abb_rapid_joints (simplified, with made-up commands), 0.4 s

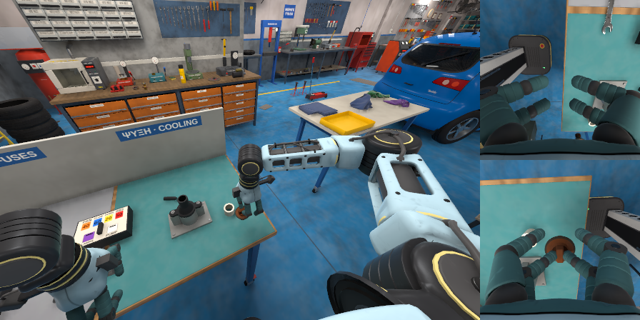R joints 93 58 -103 119 86 -80 -116, 410 -203 1007, 0 0 -100, -100 3 0, 41, tips 19 -29 131, 19 29 131, -19 11 128, -19 -11 128. L joints 108 60 -104 139 96 -84 -102, 321 170 1074, 0 0 -100, 100 0 0, 26, tips 19 21 109, 19 -21 109, -19 -21 109, -19 21 109. Torso joints 792. Base. Head -26 40. Camera 130 -37 1502, 69 -33 -65, -44 -90 0
T_ROB_R: MoveAbsJ [92.9,57.7,-102.9,119.3,85.8,-80.0,-116.5], v10, fine, tool0;
T_ROB_R: g_MoveTo 41.3;
T_ROB_R: Set_thumb [18.6,-28.6,131.2];
T_ROB_R: Set_index [18.6,28.9,131.3];
T_ROB_R: Set_middle [-18.6,11.2,128.4];
T_ROB_R: Set_ring [-18.6,-11.4,128.4];
T_ROB_L: MoveAbsJ [107.6,59.8,-104.1,139.2,96.3,-84.4,-101.8], v10, fine, tool0;
T_ROB_L: g_MoveTo 26.0;
T_ROB_L: Set_thumb [18.7,21.0,109.2];
T_ROB_L: Set_index [18.6,-21.2,109.1];
T_ROB_L: Set_middle [-18.6,-21.0,109.0];
T_ROB_L: Set_ring [-18.6,20.9,109.0];
Set_torso [792.1];
Set_base [0.0,0.0,0.0];
Set_head [-25.8,40.1];

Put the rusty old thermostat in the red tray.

T_ROB_R: MoveAbsJ [100.4,60.3,-98.3,127.9,94.5,-87.2,-99.1], v200, fine, tool0;
T_ROB_R: g_MoveTo 41.5;
T_ROB_R: Set_thumb [18.6,-28.8,131.2];
T_ROB_R: Set_index [18.6,29.6,131.4];
T_ROB_R: Set_middle [-18.6,-6.3,119.5];
T_ROB_R: Set_ring [-18.6,5.7,119.6];
T_ROB_L: MoveAbsJ [107.8,59.8,-104.0,139.2,96.6,-84.5,-101.8], v10, fine, tool0;
T_ROB_L: g_MoveTo 25.8;
T_ROB_L: Set_thumb [18.7,20.3,109.1];
T_ROB_L: Set_index [18.6,-20.6,109.1];
T_ROB_L: Set_middle [-18.6,-21.1,109.3];
T_ROB_L: Set_ring [-18.6,20.8,108.6];
Set_torso [790.2];
Set_base [0.0,0.2,0.0];
